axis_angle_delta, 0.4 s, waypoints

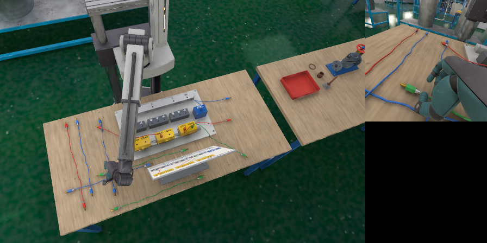R 605 -377 828, -4 -44 -90, -100 3 3, 9, tips 17 27 104, 18 67 105, 6 36 87, -8 31 78, -18 32 70. Base. Camera 1043 -196 2276, -38 23 -90, 35 93 9

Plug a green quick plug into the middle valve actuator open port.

position: 0.0 -0.8 -0.3; rotation: 0.00 -0.02 -1.00 1.0; gripper: 0.9; thumb: 0.0 0.0 0.0; index: 0.0 0.1 0.0; middle: 0.0 0.0 0.0; ring: 0.0 0.0 0.0; little: 0.0 0.0 0.0
base: 0.0 0.0 0.0
